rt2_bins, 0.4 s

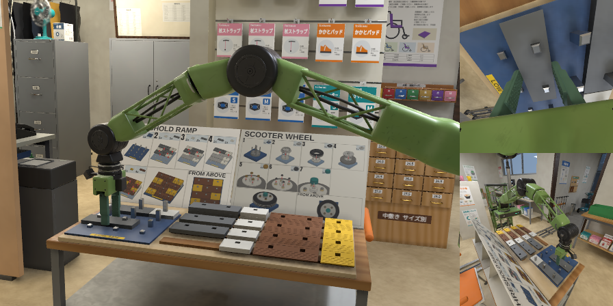R 1123 -57 29, 0 0 -100, 2 -100 0, 55. Base. Camera 491 1097 478, 23 -95 -19, -97 -24 3

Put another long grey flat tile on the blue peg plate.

0 128 128 128 129 128 128 83 128 128 128
